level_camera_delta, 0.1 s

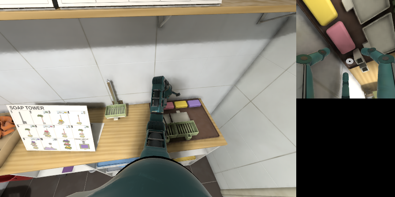R 108 618 524, -5 100 8, -81 1 -59, 92, tips 0 -55 152, 47 27 152, -47 27 152. Base. Head 10 49. Camera 1502, 0 75 66, 100 0 0

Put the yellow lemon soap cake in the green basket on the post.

R500514500500500500501t500500500i500500500m500500500 B500500500
